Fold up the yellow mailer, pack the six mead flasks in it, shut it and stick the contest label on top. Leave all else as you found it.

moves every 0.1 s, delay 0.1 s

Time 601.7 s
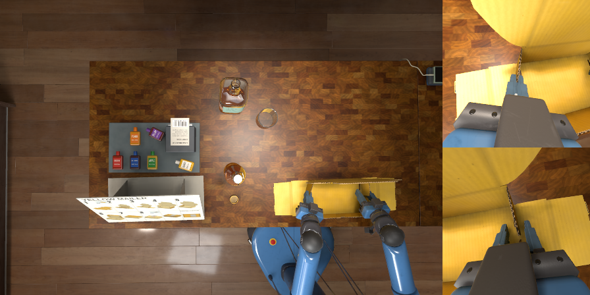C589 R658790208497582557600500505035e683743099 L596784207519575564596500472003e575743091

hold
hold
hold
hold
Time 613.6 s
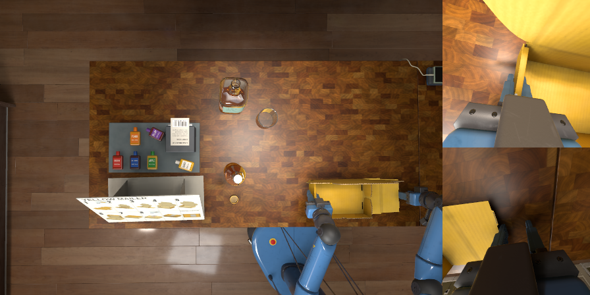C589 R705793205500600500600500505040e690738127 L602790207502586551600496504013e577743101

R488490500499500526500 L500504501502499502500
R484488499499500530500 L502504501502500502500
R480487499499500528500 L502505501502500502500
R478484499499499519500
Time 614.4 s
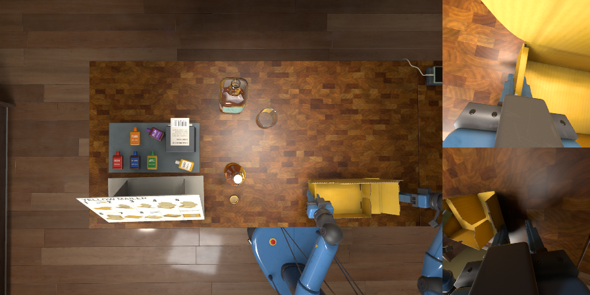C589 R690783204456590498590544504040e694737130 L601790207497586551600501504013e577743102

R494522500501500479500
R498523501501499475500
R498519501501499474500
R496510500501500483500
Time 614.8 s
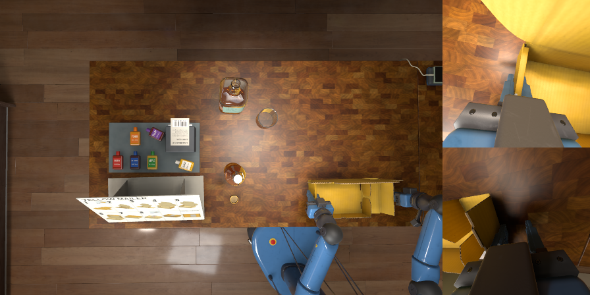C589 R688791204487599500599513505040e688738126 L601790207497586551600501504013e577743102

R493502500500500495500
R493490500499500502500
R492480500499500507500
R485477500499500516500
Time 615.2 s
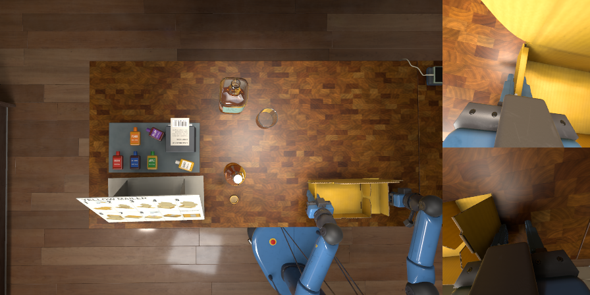C589 R686789204494600500600506504039e685739125 L601790207497586551600501504013e577743101

R477477500499499525500
R470482500499499530500
R467488500499500531500
R467493499499500530500
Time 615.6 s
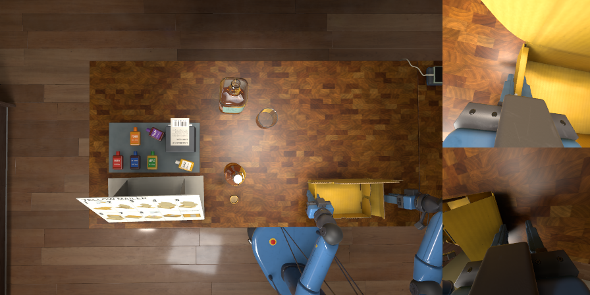C589 R676780204458591498591542504040e688738127 L601790207497586551600501504013e577743102

R470495499499500527500
R474493500499500516500
R477491500
R479493500
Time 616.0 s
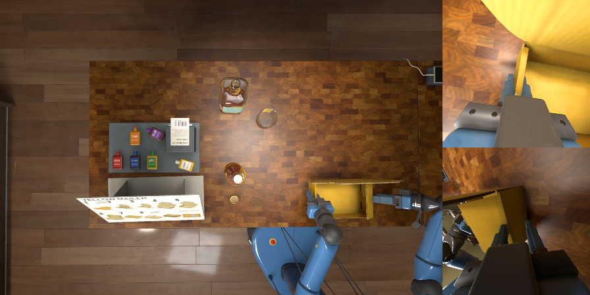C589 R663777203432574497573568503040e689738127 L601790207497586551600501504013e577743101

R482497500500500497500
R488502500500500485500
R495506500501500473500
R498508501503500467500
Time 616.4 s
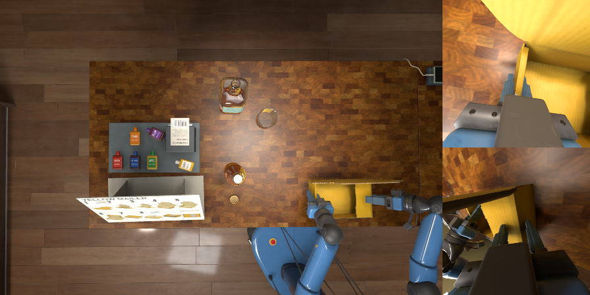C589 R657776203445583497583555504040e686739126 L601790207497586551600501504013e577743101

R499510502506501466500
R500512505512503469500
R501513508517503474500
R503513510519502482500
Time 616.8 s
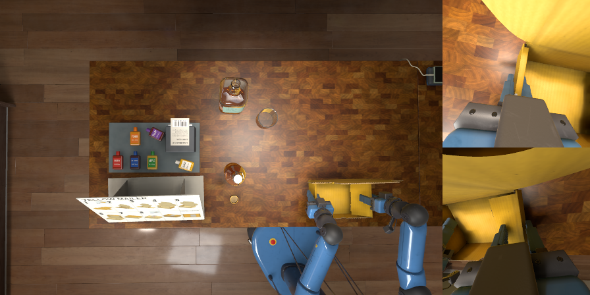C589 R656780204489599512599510505040e679740122 L601790207498586551600500504013e577743101

R505514511519500490500
R507514511519500495500
R508514511519499496500
R508511509516499497500
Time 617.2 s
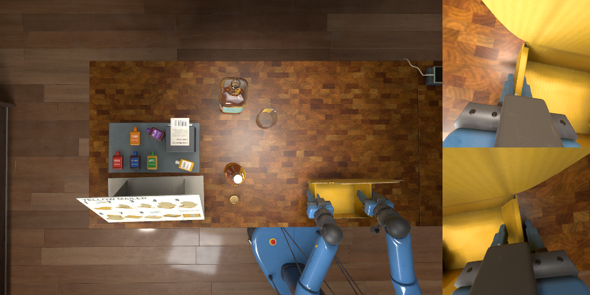C589 R658785208503592540600495505041e679742111 L601790207498586551600500504013e577743101

R506508506511499499470
R504506504506500499500
hold
hold
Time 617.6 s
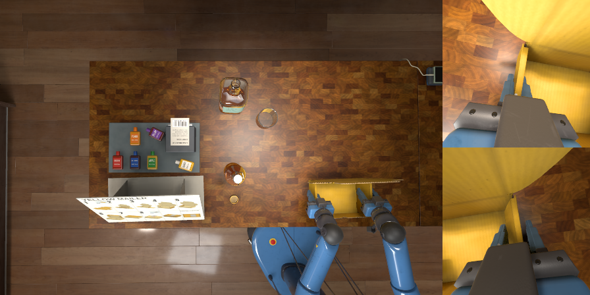C589 R659787210503585553600493505041e682743104 L602790207498586551600500505013e577743102

hold
hold
hold
R501505501499501496494
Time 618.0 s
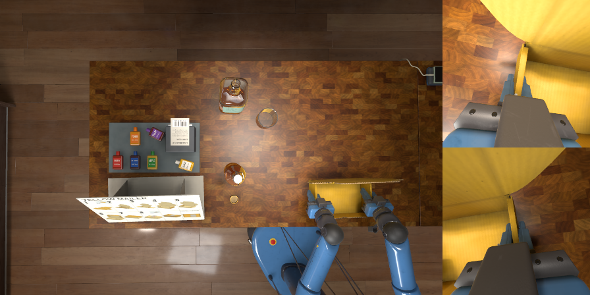C589 R660787210501585553600495505015e682743103 L602790207497586551600501505013e577743102

hold
hold
R501511501499500497504
R501517501
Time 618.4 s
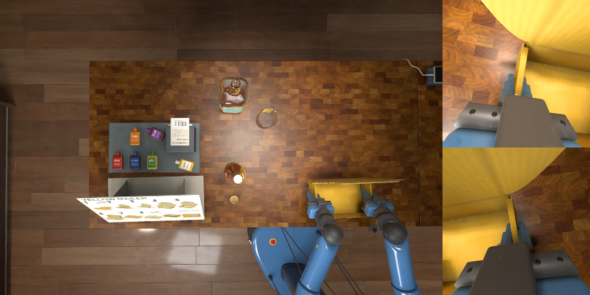C589 R660787210501585553600495505014e682743103 L602790207497586551600500505013e577743102

R501524501
R501529501499501497515
R501528501498501496503
hold
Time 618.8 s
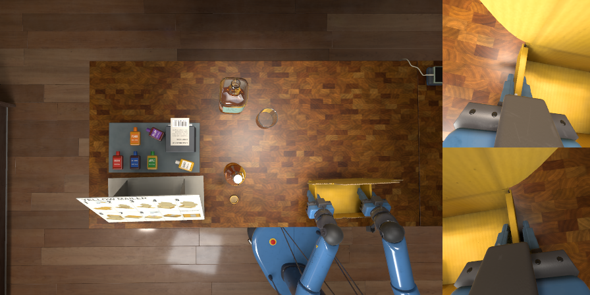C589 R660790209502585552600494506029e682743103 L602790207497586551600500505013e577743102

hold
hold
hold
hold
hold
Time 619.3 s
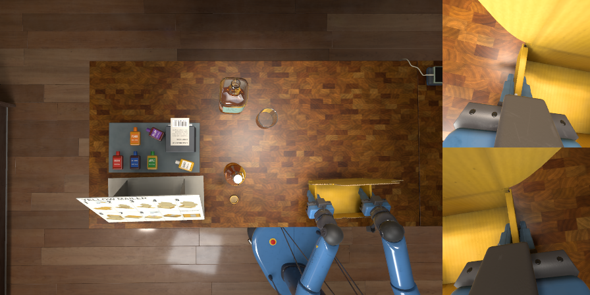C589 R660790209503586551600493506018e681743104 L602790206497586551600500505013e577743102

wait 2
R501512506503501502500 L500503502501500500500
R501507506503501504500 L501502502
R502502506503500504500 L502500503
R502499506503499504500 L502499503501499500500
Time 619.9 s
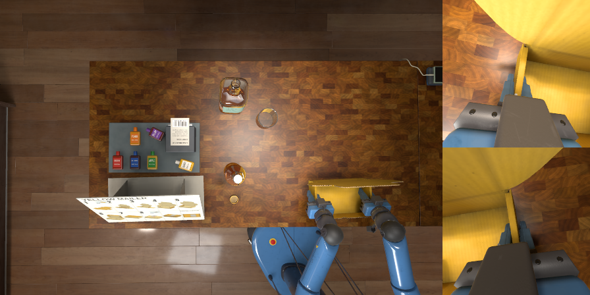C589 R659790209501586550600496506018e682743104 L602790206497586551600500506013e577743102

R502499503502500503500
hold
hold
R501501499501500500490
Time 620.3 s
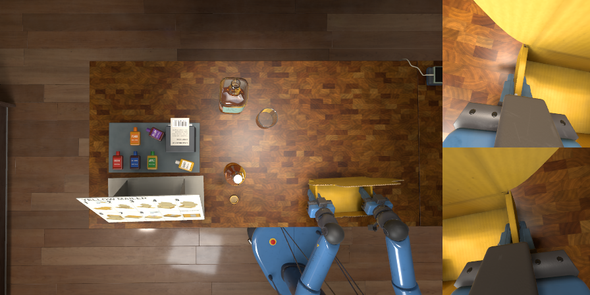C589 R660789211497586552600500506018e682743103 L602790208497586552600500506013e577743102

hold
hold
hold
hold
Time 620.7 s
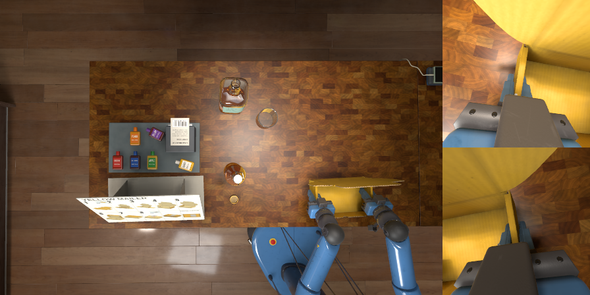C589 R660789211497585552600500506014e682743103 L602790207496585552600500506013e577743102

hold
R501500499 L501498500
R504494492500502500500 L503492497500503500500
R507487484500505500500 L507486494500505500500
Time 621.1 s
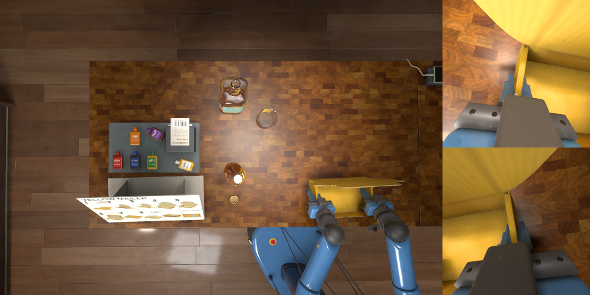C589 R660789210497585552600501505013e682743103 L603789207497585552600501505013e577743102

R509485478500507499500 L510485490500507499500
R510486473500508500500 L512486488500508499500
R512486468500509500500 L515486486500510499500
R513487464500511500500 L517486485500511499500
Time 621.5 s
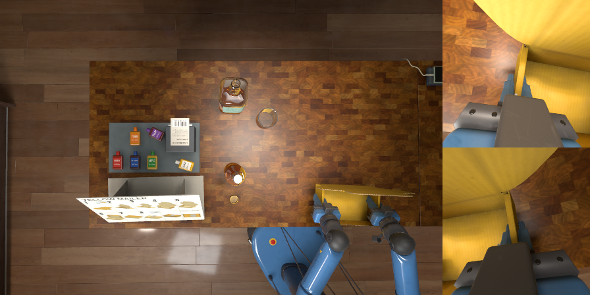C589 R665783199503585552600500494013e684743094 L607783203503585552600501494013e577743099

R513488462500512500500 L518487484500512499500
R513488463500511500500 L519488484500512499500
R512490466500510500500 L517490485500511499500
R510492470500509500500 L515492487500509499500
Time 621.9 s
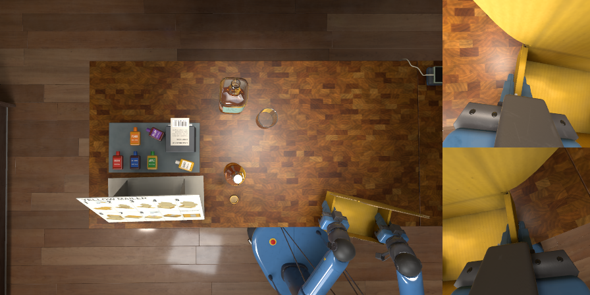C589 R671777183512585551597501477013e690741080 L615777196511585551597501477013e575743096

R507494478500507500500 L511494490500507499500
R505496486499505500500 L507496494500505499500
R502498493 L504498498
L501499500
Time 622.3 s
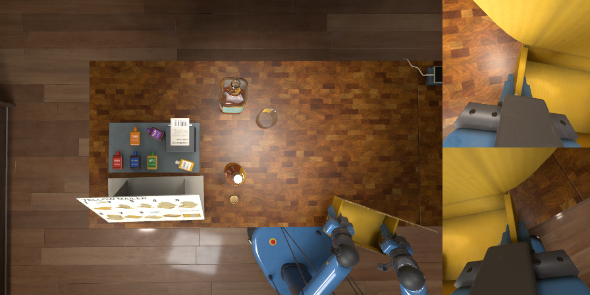C589 R674774174516585550595501468013e694739072 L619775192516585550595500468013e574743094

hold
R500501500500500500500
hold
hold
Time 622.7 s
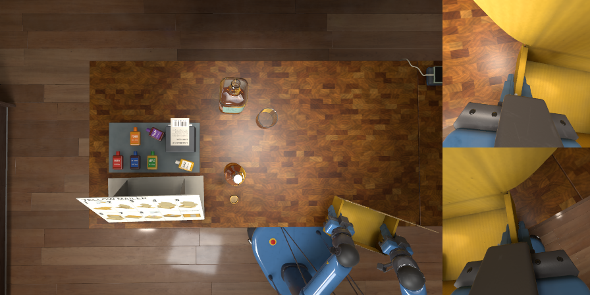C589 R674775174516585550595501468013e694739072 L619775193516585550595501468013e574743094

R500500500
hold
B500501500
B499502500
R500500500 B499504499
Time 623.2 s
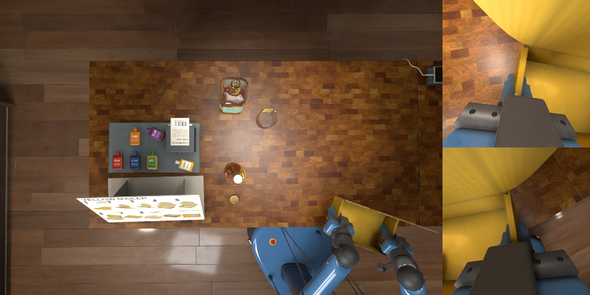C589 R674775174516585550595501468013e694739072 L619775192516585550595501468013e574743094

B498506499
B498508499
B497509499
B496512498
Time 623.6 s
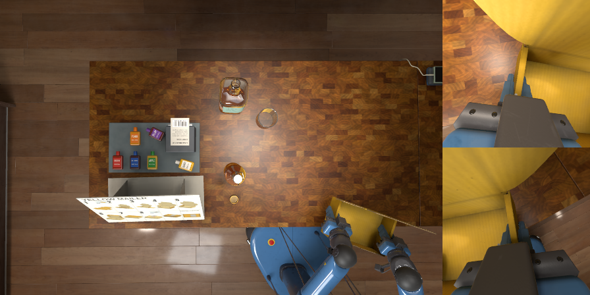C589 R671775173516585550595501468013e691739071 L617775192516585550595501468013e572743093

B496514497
B496515497
B495517497
L500499500500501499500 B494519497
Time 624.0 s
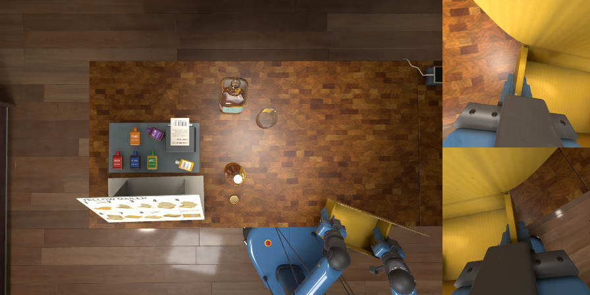C589 R666775171517585550594501467013e685739068 L611775190517585550594501467013e566743092

B493521497
L499499499 B493523497
B492525496
B492526495
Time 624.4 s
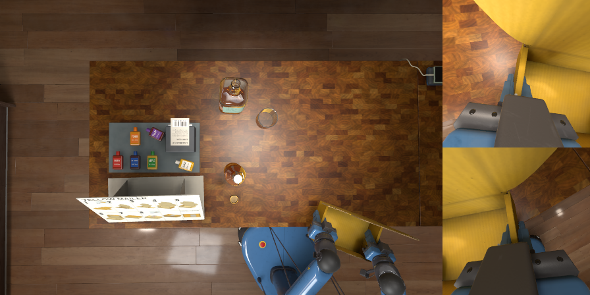C589 R657775167517585550594501466013e676739065 L603775187517585549594501466013e557743090

B491528495
B491530495
B491531495
B490533495
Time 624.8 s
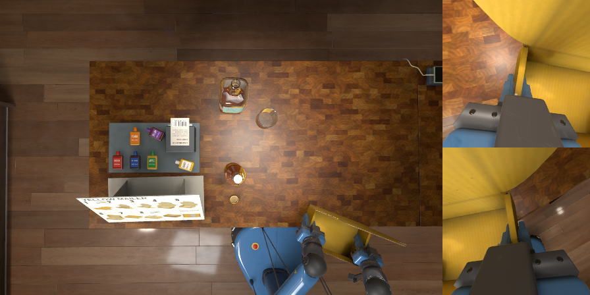C589 R647775163518585549594501465013e663739060 L593775184518585549594501465013e544743087

B489535494
B489536494
B489537494
B488539494
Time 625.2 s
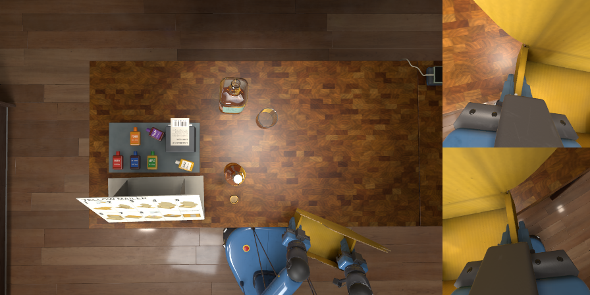C589 R631775158519585549593501463013e647739055 L577775179519585549593500463013e529743084

B488540493
B488541493
B487542493
B486544493
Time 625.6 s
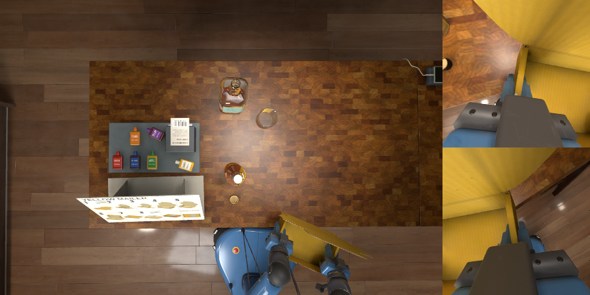C589 R614775152520585549592501461013e629739049 L561775175520585548592500461013e511743081

B486545493
B486546493
B486547492
B486548492
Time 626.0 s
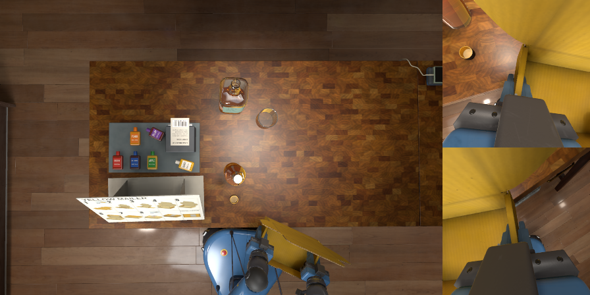C589 R595775146521585548591501459013e608739043 L543775170521585548591500459013e491743077

B485549492
B485550492
B485550492
B485551491
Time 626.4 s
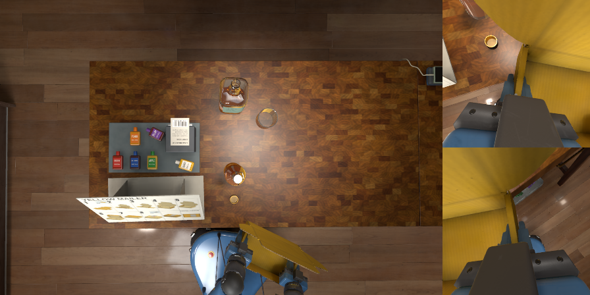C589 R575775141522585548590501456013e585739037 L523775166522585547590500457013e469743074

B484552491
B484553491
B484553491
B484553491
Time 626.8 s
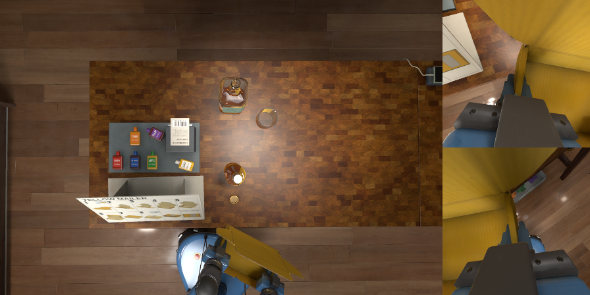C589 R553775135524585547589501454013e561739032 L502775162524585547589501454013e446743072

B484553492
B484554492
B484553491
B484554491
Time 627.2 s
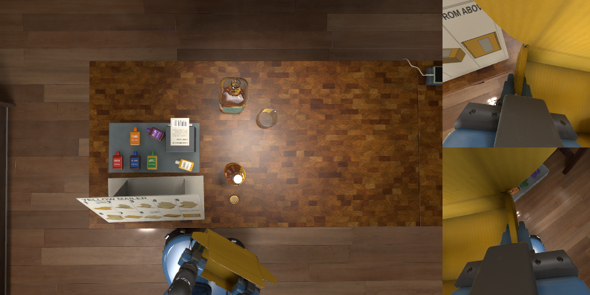C589 R531775130525585546588501452013e536739027 L480775158525585546588500452013e421743070

B484554491
B484554491
B483554491
B483554491
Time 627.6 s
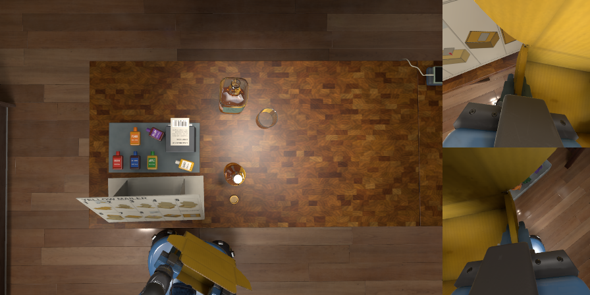C589 R511775126526585546586501449013e510739022 L461775156526585545586500449013e397743068

B484553491
B484553491
B484552492
B485552492
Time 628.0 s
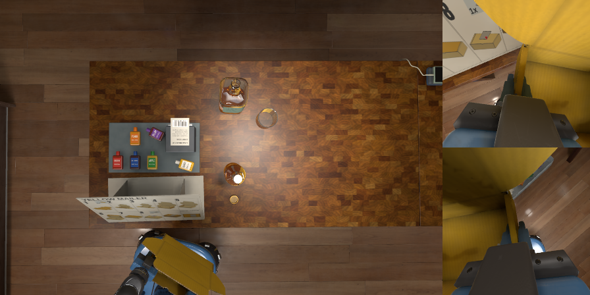C589 R485775122527585545585501447013e484739018 L437775153528585545585500447013e373743068

B485552491
B484551491
B484551492
B485549492
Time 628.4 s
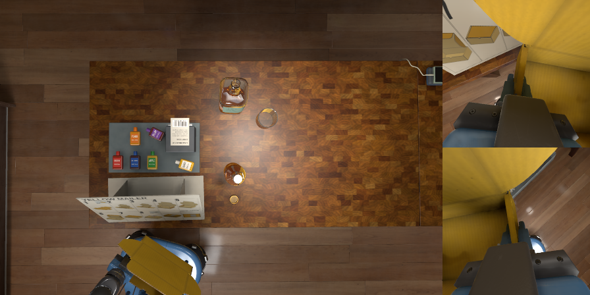C589 R463775119529585544583501445013e459739015 L415775151529585544583500445013e349743068

B486549492
B486548492
B486547492
B486545493
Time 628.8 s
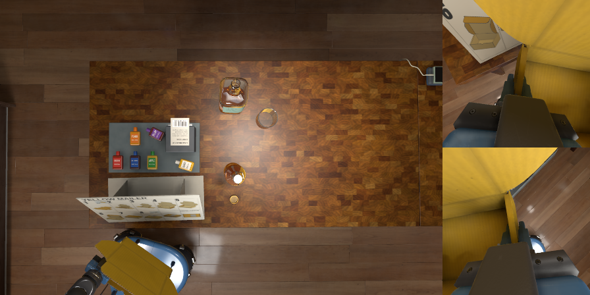C589 R443775117530585543582501442013e436739013 L396775150530585543582500442013e327743068

B486545493
B487544493
B487543493
B487541493
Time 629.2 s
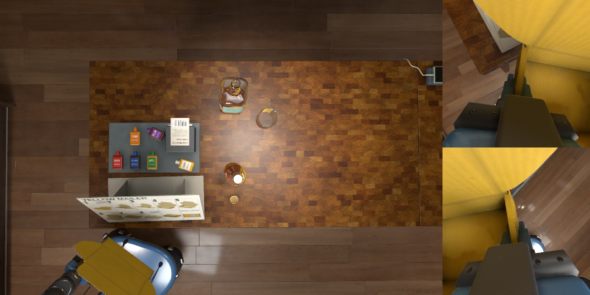C589 R423774115531585543581501441013e414739012 L377774149531585543580500441013e307743069

B488540493
B489539494
B489537494
B489535494
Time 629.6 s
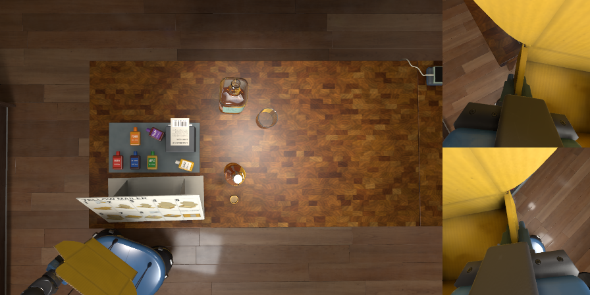C589 R406775114532585542579501439013e395739011 L361775149532585542579500439013e288743071

B489534494
B490533495
B490531495
B491529495
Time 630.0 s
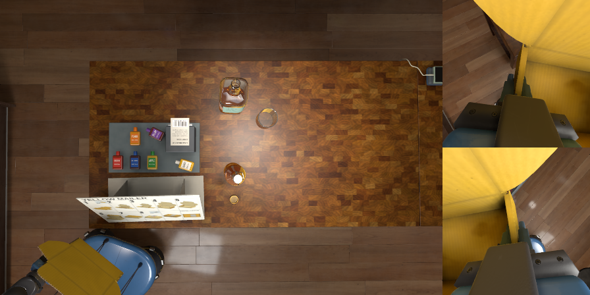C589 R392775113532585542578501438013e378739010 L347774149532585541578500438013e273743072

B492528495
B492526496
B492524496
B493522496
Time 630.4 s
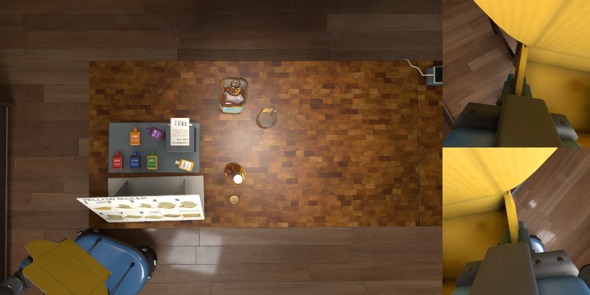C589 R380775113533585541577501437013e364739010 L336775150533585541577500437013e260743073

B494521497
B494519497
B495517497
B496515497
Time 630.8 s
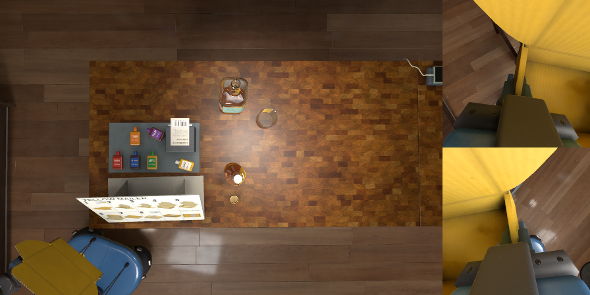C589 R371775112533585541577501436013e354739010 L327775150534585540577500436013e251743074

B496513498
B496512498
B497510499
B498507499
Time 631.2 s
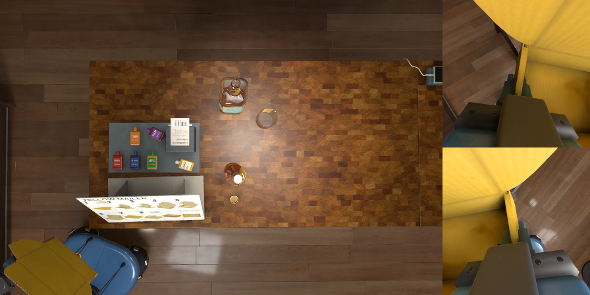C589 R366775112534585540576501435013e348739010 L322775150534585540576500435013e245743075

B498505499
B499504499
hold
B501501499
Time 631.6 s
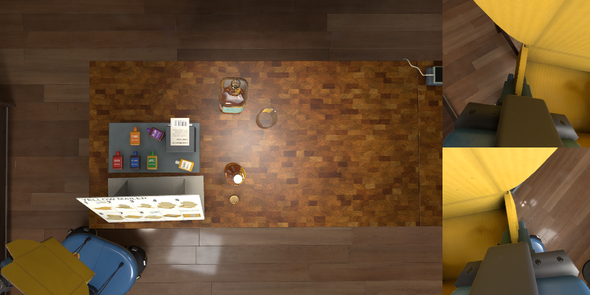C589 R364775112534585540576501435013e345739010 L320775150534585540576500435013e242743075

B502503498
B505507496
B507511493
B509514491
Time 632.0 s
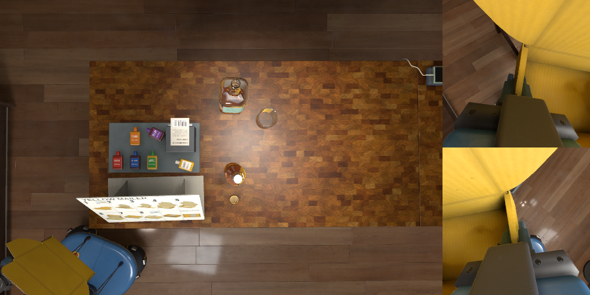C589 R364775113534585540576501435013e344739011 L321774151534585540576501435013e241743077

B512517489
B514519487
B516522485
B518525483
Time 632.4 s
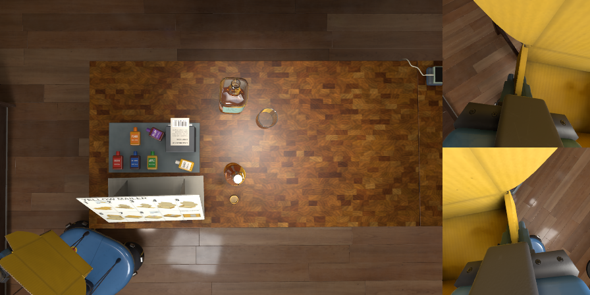C589 R361775119535585539573501432013e338739017 L319775159536585539573500432013e238743086

B520528481
B521531480
B524534478
B526536476
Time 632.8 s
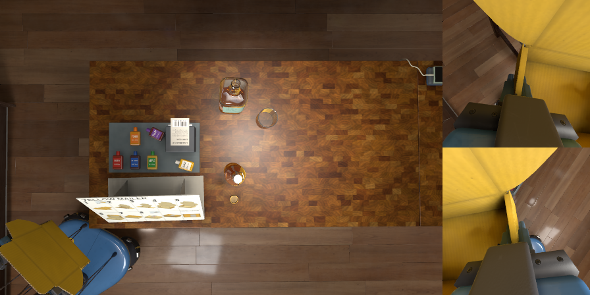C589 R357775128538585537569501427013e328739027 L318774170538585536569501427013e232743102

B528538474
B529541473
B531543471
B533545469
